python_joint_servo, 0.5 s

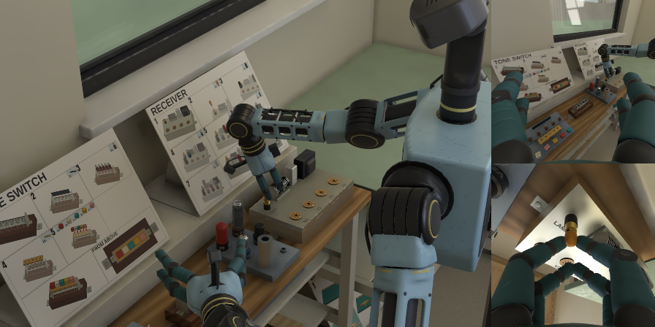R joints 53 15 -33 41 25 -104 60, 540 -310 104, -27 -21 -94, 62 -79 0, 7, tips 17 -14 131, 19 10 130, -19 6 128, -19 -5 128. L joints -13 26 59 117 -61 91 -143, 361 376 420, 63 -77 -7, -78 -63 -2, 112, tips 19 66 131, 19 -66 131, -19 -66 131, -19 66 131. Torso joints 809. Base. Camera -176 1293 1241, 38 -77 -52, -90 -43 -2
right.servo_j([0.919, 0.265, -0.577, 0.715, 0.428, -1.812, 1.039])
right.gripper.move(0.007)
right.move_thumb(0.017, -0.014, 0.131)
right.move_index(0.019, 0.010, 0.130)
right.move_middle(-0.019, 0.006, 0.128)
right.move_ring(-0.019, -0.005, 0.128)
left.servo_j([-0.234, 0.460, 1.029, 2.050, -1.072, 1.594, -2.494])
left.gripper.move(0.112)
left.move_thumb(0.019, 0.066, 0.131)
left.move_index(0.019, -0.066, 0.131)
left.move_middle(-0.019, -0.066, 0.131)
left.move_ring(-0.019, 0.066, 0.131)
torso.move(0.809)
base.move(0.000, 0.000, 0.000)

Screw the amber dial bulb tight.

right.servo_j([1.006, 0.204, -0.452, 0.494, 0.428, -1.788, 1.396])
right.gripper.move(0.000)
right.move_thumb(0.019, 0.007, 0.121)
right.move_index(0.020, -0.014, 0.117)
right.move_middle(-0.019, -0.013, 0.117)
right.move_ring(-0.019, 0.014, 0.117)
left.servo_j([-0.230, 0.465, 1.021, 2.043, -1.075, 1.591, -2.496])
